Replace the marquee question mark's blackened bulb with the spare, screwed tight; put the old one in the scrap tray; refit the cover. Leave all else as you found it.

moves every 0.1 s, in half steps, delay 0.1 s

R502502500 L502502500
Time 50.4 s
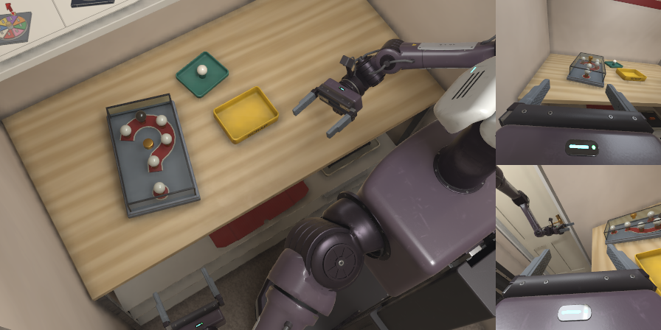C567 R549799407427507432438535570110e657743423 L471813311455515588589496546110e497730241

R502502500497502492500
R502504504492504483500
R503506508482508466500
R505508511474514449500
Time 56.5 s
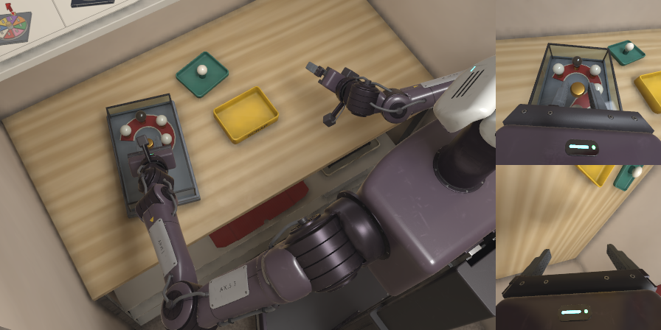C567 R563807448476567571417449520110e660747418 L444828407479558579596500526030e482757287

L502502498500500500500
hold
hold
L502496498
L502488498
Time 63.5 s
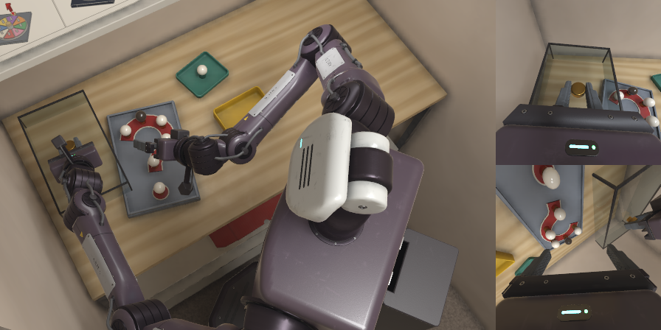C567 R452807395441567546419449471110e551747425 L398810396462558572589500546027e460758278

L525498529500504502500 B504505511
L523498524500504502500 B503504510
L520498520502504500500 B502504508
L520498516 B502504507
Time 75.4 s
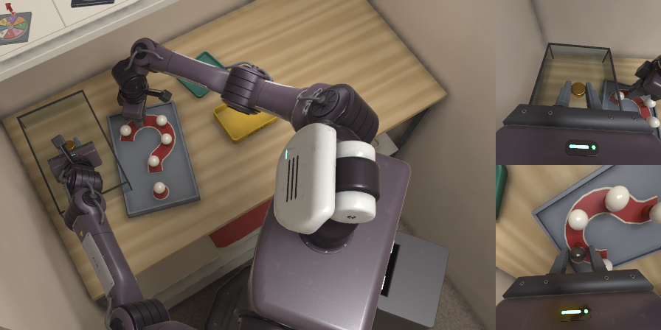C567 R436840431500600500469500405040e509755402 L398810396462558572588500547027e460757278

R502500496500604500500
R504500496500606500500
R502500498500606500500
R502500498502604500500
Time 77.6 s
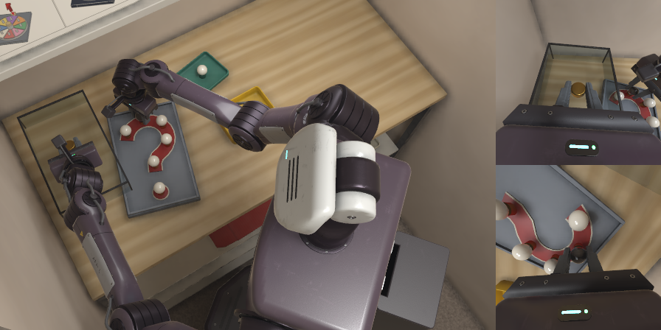C567 R436840431500600500408500539030e512765390 L398810396462558572588500547027e460757278

R502500498500394500500
R502500498500394500500
R502500498500394500500e486468534
R500500498500394500500
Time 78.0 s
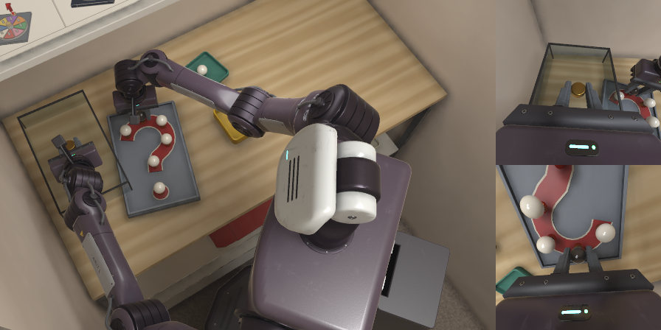C567 R436840431500600500409500460030e511760397 L398810396462558572588500547027e460757278

R500500498500394500500
R500500498500396500500
R500500496500396500500
R500500496500394500500
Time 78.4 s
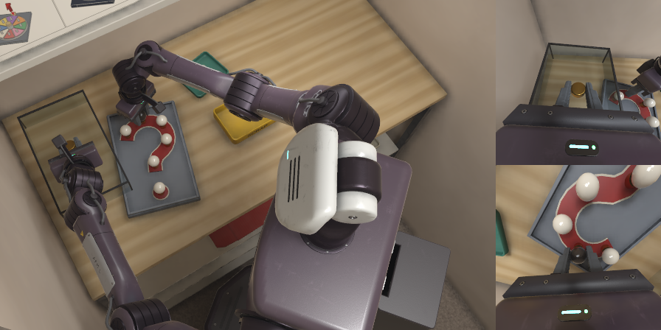C567 R437840431500600500457500410030e509756401 L398810396462558572588500547027e460756278

R500500496498394500500
R500500496498394500500
R500500496500394500500
R499500494500394500500
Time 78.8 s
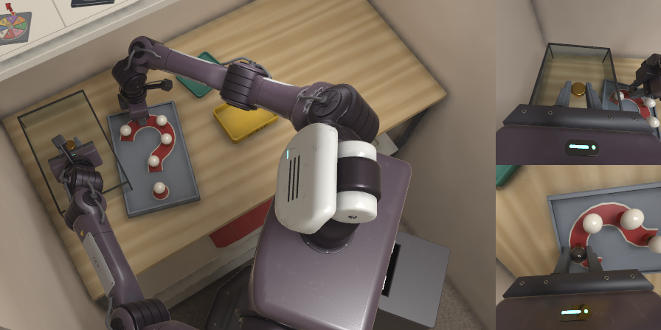C567 R437840431500600500536500407030e506751404 L398810396462558572588500547027e460756279

R499500494500394500500
R499500494500394500500
R501500494500394500500
R501500494500394500500
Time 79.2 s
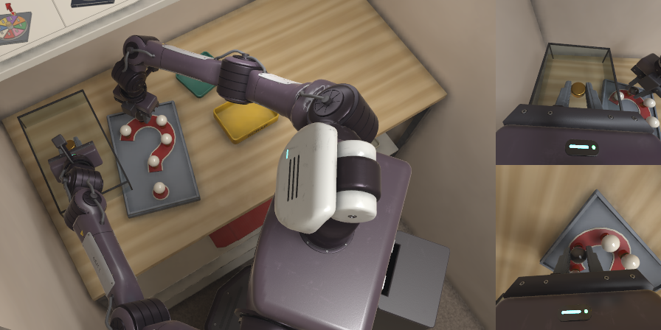C567 R436840431500600500592500462030e504747405 L398810396462558572588500547027e460757278

R501498494500394500500
R501498494500394500500
R501498494500394498500
R501498494500394500500
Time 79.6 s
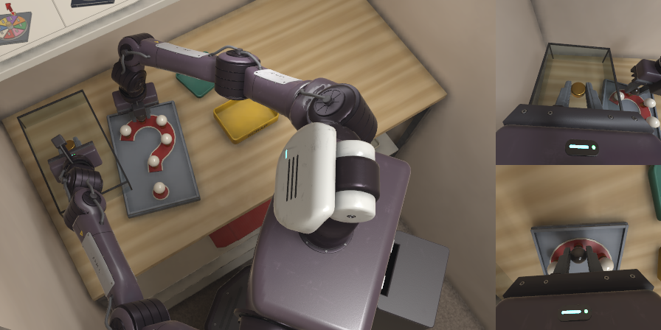C567 R436840431500600500587500550030e501743406 L398810396462558572588500547027e460757278

R503498494500394500500
R503498494500394500500
R503498494500394500500
R504498496500394500500
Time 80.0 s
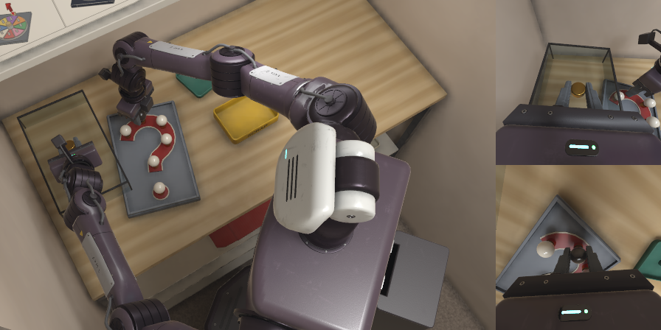C567 R436840431500600500524500597030e500741406 L398810396462558572588500547027e460757278

R504498496500394500500
R504498496500398500510
R504498496500412500500
R504498498500432500500
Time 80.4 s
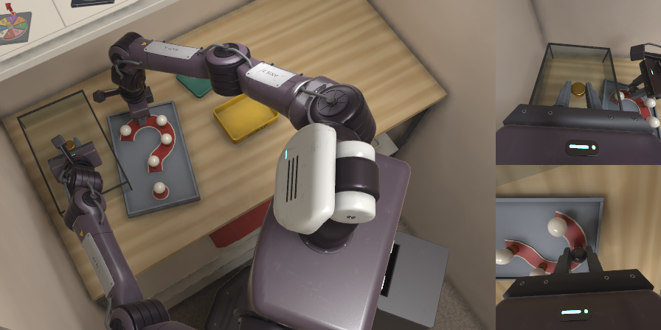C567 R436840431500600500455500590030e499739406 L398810396462558572588500547027e460757278

R504498498500462500500
hold
hold
hold
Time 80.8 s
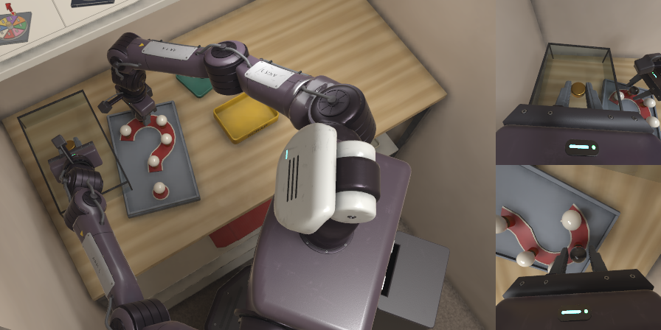C567 R436840431500600500429500571040e499738407 L398810396462558572588500547027e460757278

hold
R502500496500528500500
R502500496500558500500
R504500498502580500500
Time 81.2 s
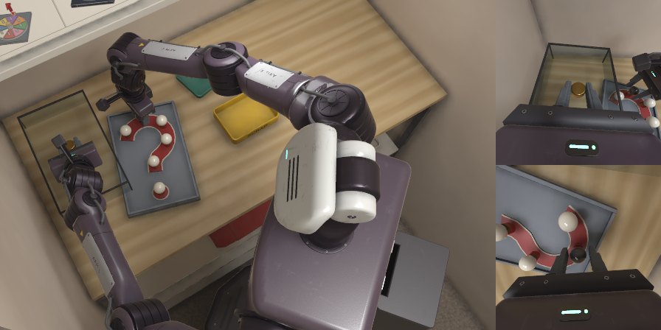C567 R436840431500600499441500581040e498738406 L398810396462558572588500547027e460757278

R506500499502596500500
R504498498500604500500
R504498496500606500500
R504500496500606500500
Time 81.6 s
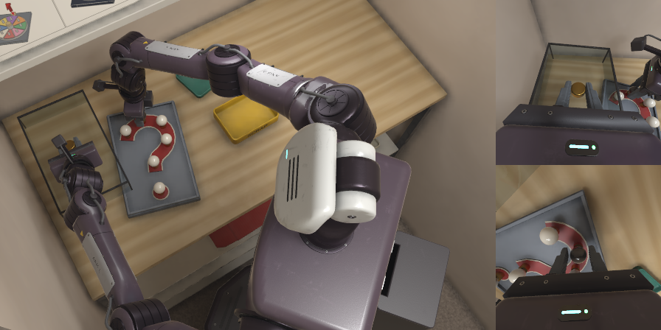C567 R436840430500600500520500598040e499740406 L398810396462558572588500547027e460757278

R504500498500606500500
R502500498502606500500e510516497
R504500498502606500500
R504500498500606500500
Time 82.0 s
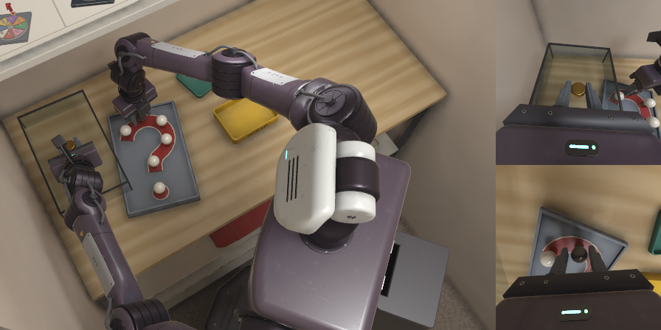C567 R436840431500600500585500552040e502744406 L398810396462558572588500547027e460757278

R502498498500604502500
R504500496502604500500
R502500498502606500500
R502500496500606500500
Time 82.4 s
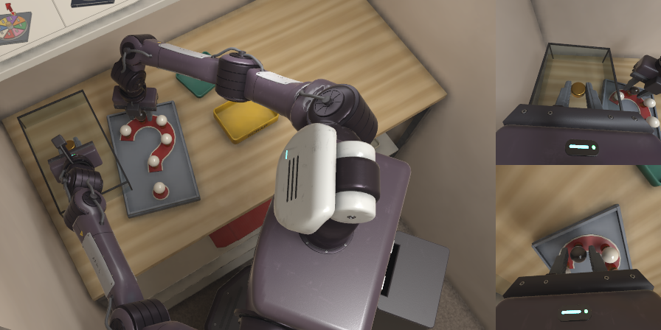C567 R436840431500600500597500475040e504747405 L398810396462558572588500547027e460757278

R502500498500606500500
R504500496500606500500
R502498496500606500500
R502500498502604500500
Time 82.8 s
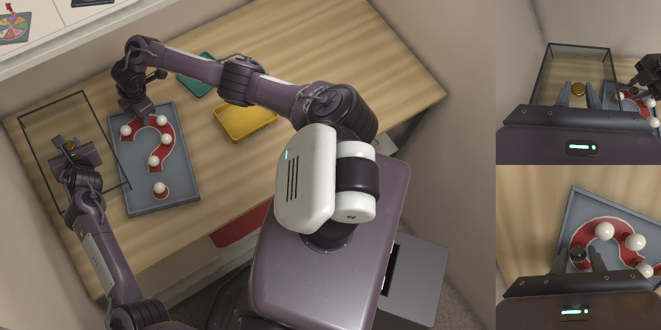C567 R436840431500600500548499412040e506750404 L398810396462558572588500547027e460757278

R502500498502604500500
R504500498500606502500
R504500498500606502500
R504500498500606500500
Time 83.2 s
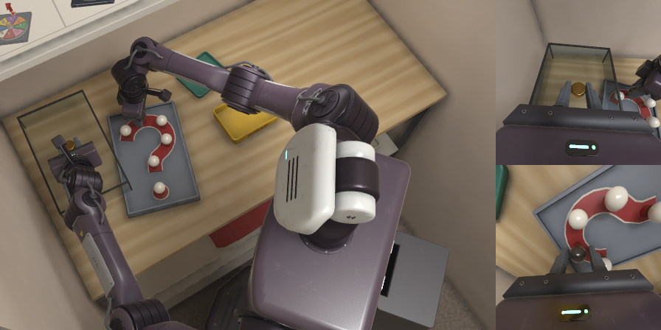C567 R436840431500600500469500405040e509755402 L398810396462558572588500547027e460757278

R502500496500604500500
R502500496500604500500
R502500496500606500500
R502500498502606500500
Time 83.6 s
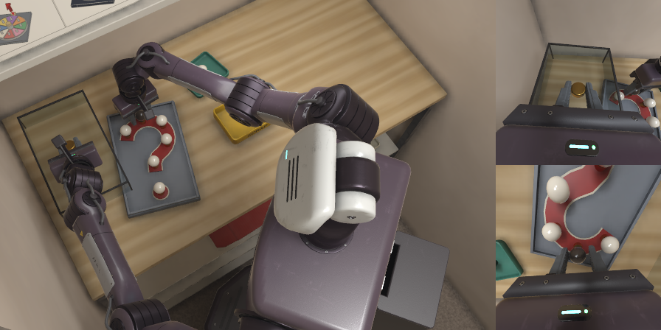C567 R436840431500600499410500457040e511760397 L398810396462558572588500547027e460757278

R502500498502604500500
R502500498500604500500
R502500498500604500500
R502500498502604500500
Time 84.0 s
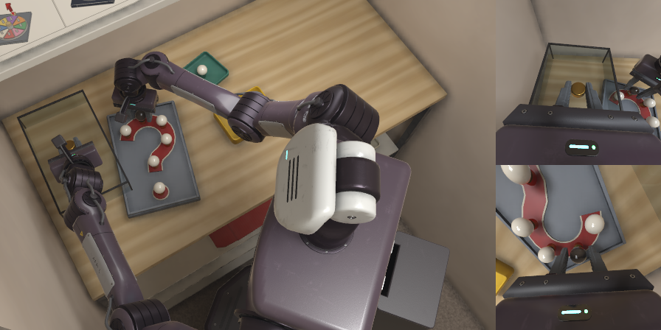C567 R436840431500600499403501526040e512764392 L398810396462558572588500547027e460757278

R502500498502602500486
R502500498502588500500
R502498498502566500500
R502500498502536500500
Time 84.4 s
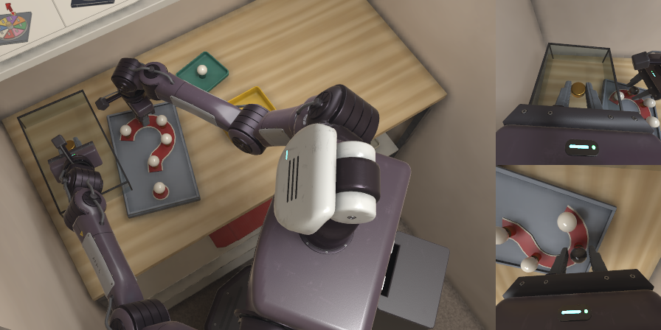C567 R436840430500600499449501586040e512768385 L398810396462558572588500547027e460757278

R502500498
hold
hold
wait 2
R504500496500472500500
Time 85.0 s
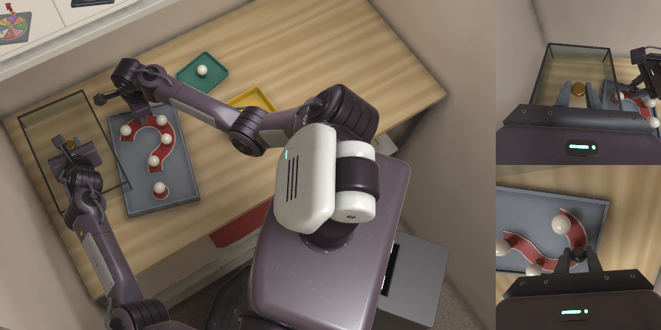C567 R436840431500600500453500588030e512768385 L398810396462558572588500547027e460757278

R504500496500442500500
R502500498500416500500e499488524
R502500498500400500500
R502500498500394500500
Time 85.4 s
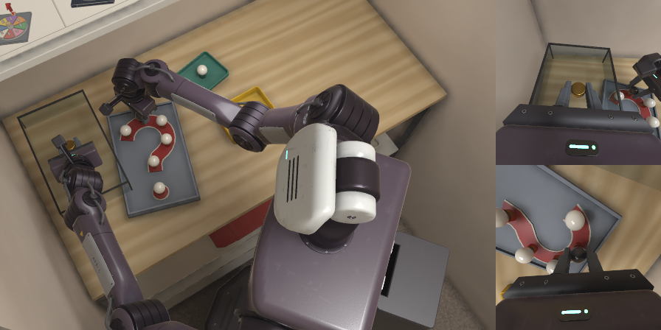C567 R436840431500600500412500548030e513766389 L398810396462558572588500547027e460757278

R502500498500394500500e492476533
R502500498500394500500
R502500498500394500500
R502498498500394500500
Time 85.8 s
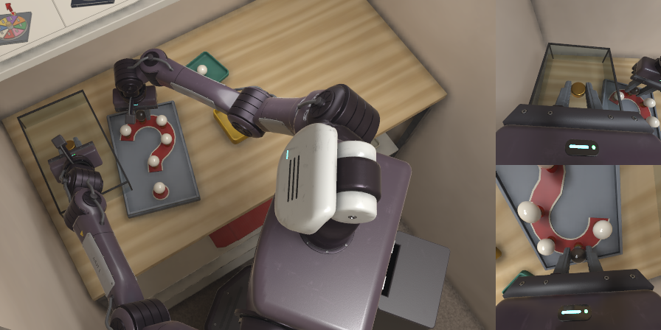C567 R436839431500600500402500479030e512763394 L398810396462558572588500547027e460756278

R500498498500394500500
R500498498500396500500
R500498496500396500500
R500498496500394500500
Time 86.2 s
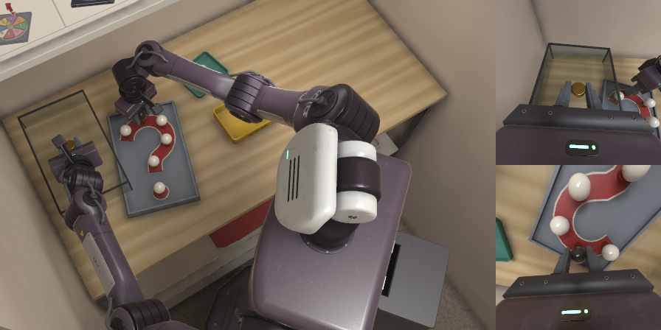C567 R437839431500600500457500410030e509756401 L398810396462558572588500547027e460757278

R500498496498394500500
R500498496498396500500
R500498496500396500500
R500498496500394502500
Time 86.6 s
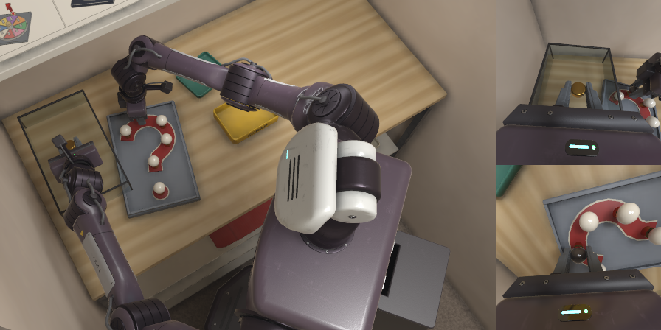C567 R437839431500600500536500407030e507751404 L398810396462558572588500547027e460757278

R500498496498394500500
R499498494500394500500
R499498494500394500500
R501498494500394500500
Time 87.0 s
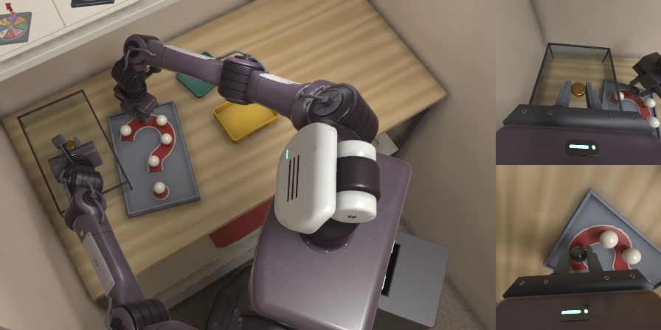C567 R436839431500600500592500462030e504747406 L398810396462558572588500547027e460757278

R501498494500394500500
R501496494500394500500
R501496494500394500500
R501496494500394500500
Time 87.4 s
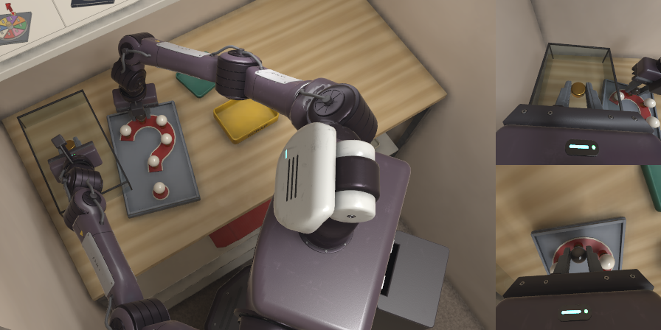C567 R436839431500600500591500541030e503744407 L398810396462558572588500547027e460757278

R501496494500394500500
R501496494500394500500
R503496494500394500500
R504496496500394500500
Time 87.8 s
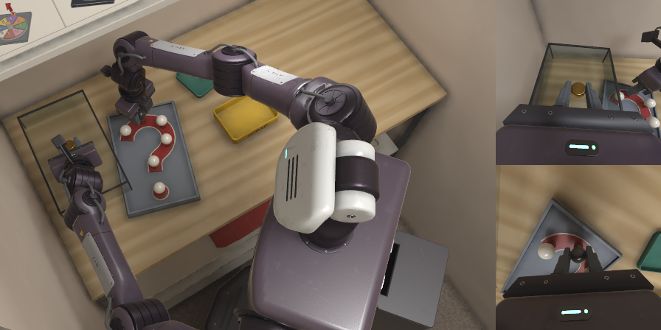C567 R436839431500600500533500594030e501741407 L398810396462558572588500547027e460757278

R504496496500394500500
R504496496500394500500
R504496496500398500500
R504496496500412500500
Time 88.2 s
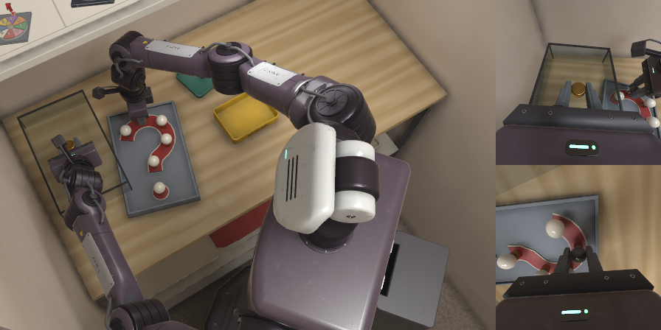C567 R436839431500600500456500590030e500739407 L398810396462558572588500547027e460757278

R502496498500432500500
R502498498500464500500
R502500498500488500500
R504500496
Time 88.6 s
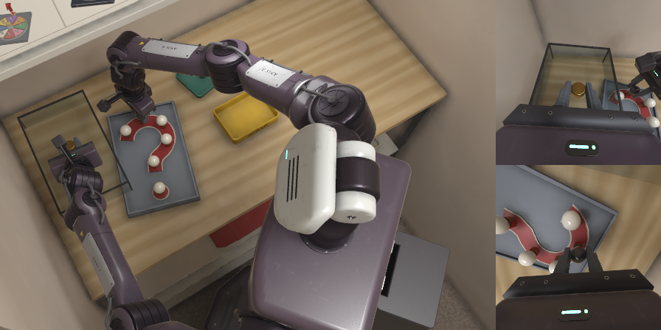C567 R436839431500600500430500571030e499738407 L398810396462558572588500547027e460757278

hold
hold
R504492498
R504482498
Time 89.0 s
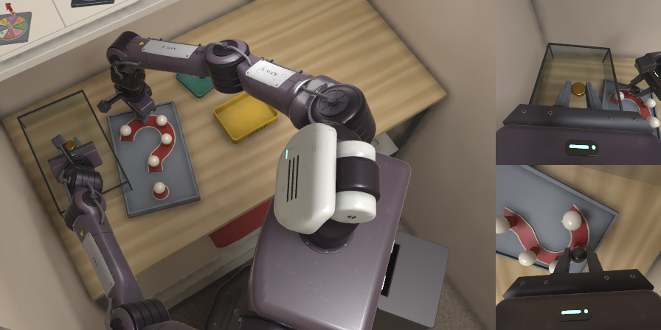C567 R436838430500600500429500571030e499738407 L398810396462558572588500547027e460757278

R504462498502502500500
R508448499502506500500
R526454501504518504500
R547466503511530507500
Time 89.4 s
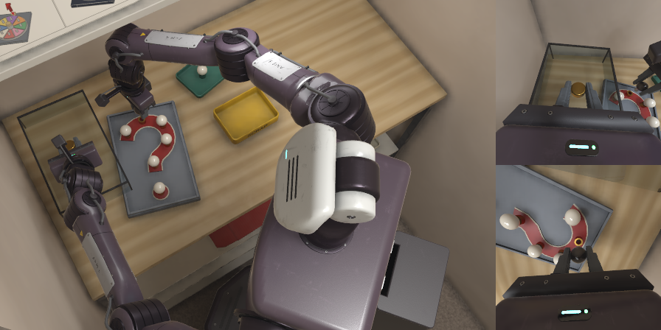C567 R437830431500600501432499573030e504736413 L398810396462558572588500547027e460757278

R565480507513542513500
R578490509516556516500e612512546
R590498512518564520500
R598498513517570526500
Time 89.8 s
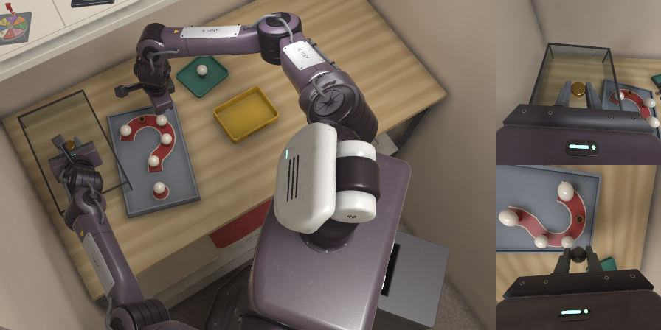C567 R455826433491598517470481594030e532737427 L398810396462558572588500547027e460757278

R604498512516572532500
R606498510514572537500
R606498510513572541500
R606496512511570545500
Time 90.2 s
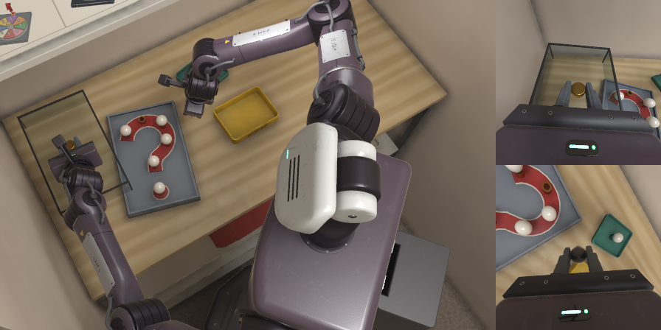C567 R478825436480591536530471591030e558727431 L398810396462558572588500547027e460756278

R604500510509566547500
R592512510507558545500
R582520509505550542500
R571526508504542538500
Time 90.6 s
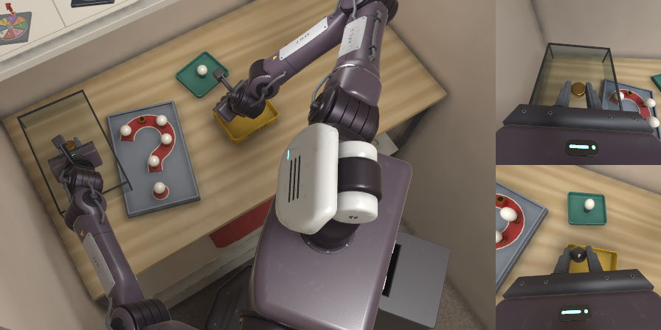C567 R499827439472581552574484565030e569715431 L398810396462558572588500547027e460756279

R563532509504536536500
R545528505503526528500
R522516502
hold
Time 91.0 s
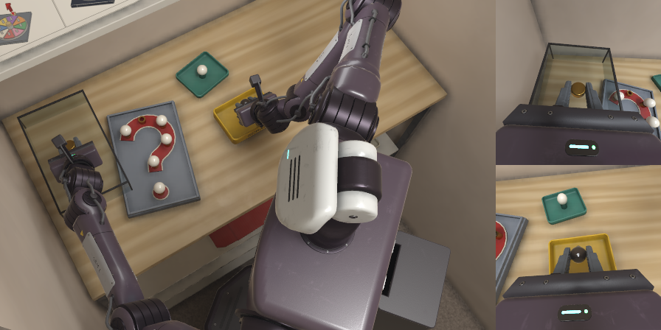C567 R509833440468574559587498549030e571719430 L398810396462558572588500547027e460756279

hold
hold
hold
R502500498500502502500
hold
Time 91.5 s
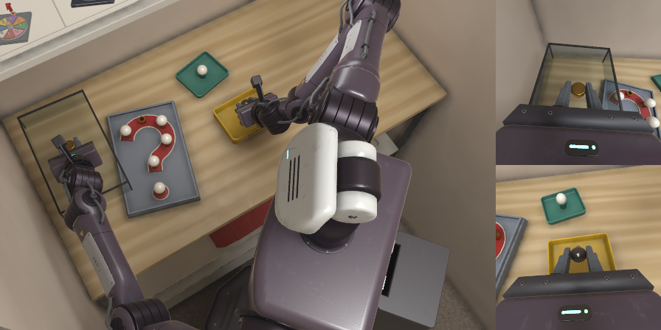C567 R509833440468574559587498549030e571719430 L398810396462558572588500547027e460756279

R502506498500500500500
R502524498
R502544498
R502556498
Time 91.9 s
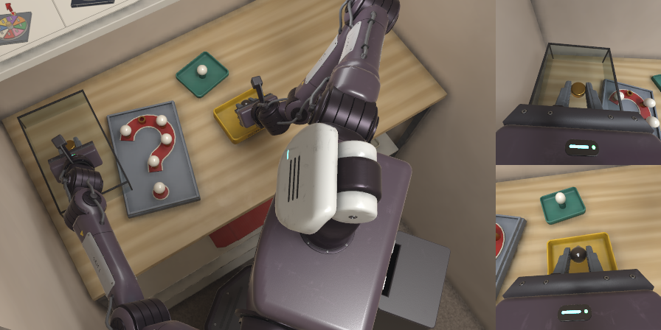C567 R509835440468574560587498549030e570721430 L398810396462558572588500547027e460756279

R502556498
R504542496
R504522496500500500515
R502508498
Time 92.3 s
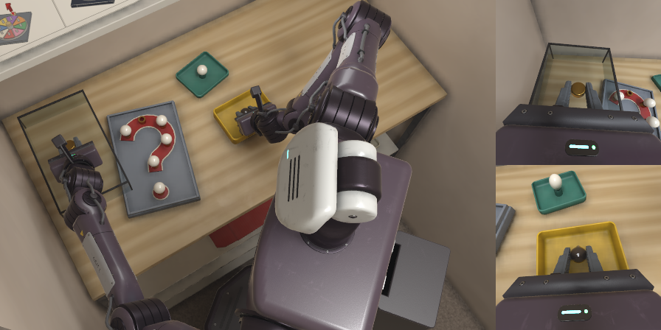C567 R509847440468574560587499549030e569731427 L398810396462558572588500547027e460756279

hold
hold
hold
hold
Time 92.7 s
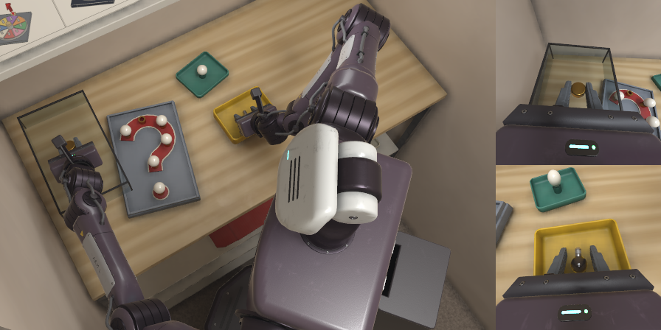C567 R509848440468574560587498549045e569732427 L398810396462558572588500547027e460756279

hold
hold
hold
hold
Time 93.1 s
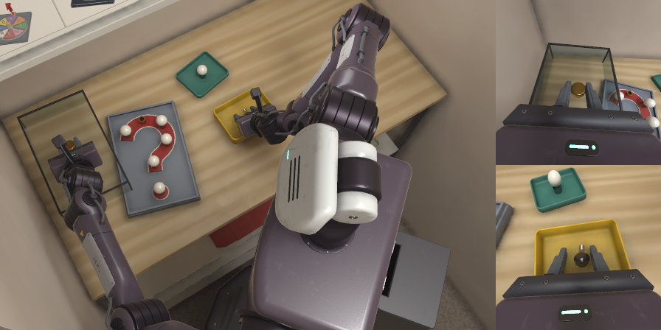C567 R509848440468574560587499549045e569732427 L398810396462558572588500547027e460756279

hold
R500500498
hold
hold
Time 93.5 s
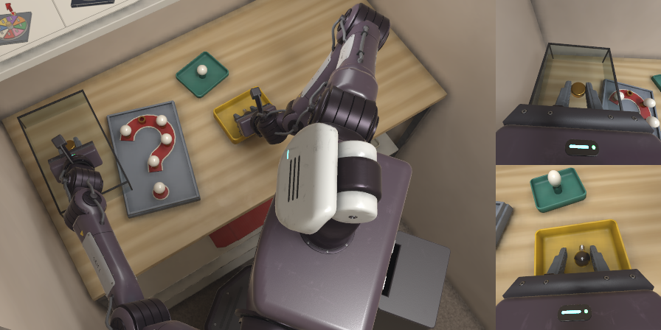C567 R509848440468574560587499549045e568732427 L398810396462558572588500547027e460756279

hold
R504486496
R505470491
R505450491
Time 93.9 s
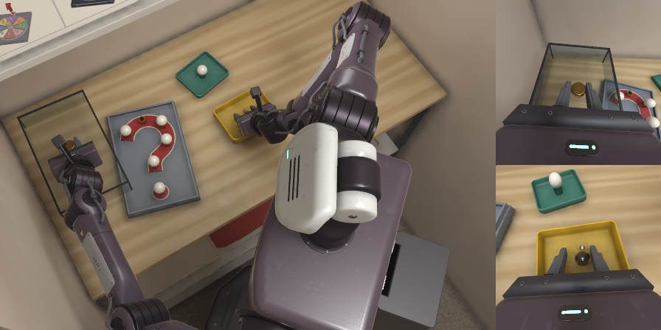C567 R509845440468574559587499549045e569731428 L398810396462558572588500547027e460756279

R497440494502500502510
R478450517502498504500
R454468541505498506500
R437486563505498506500
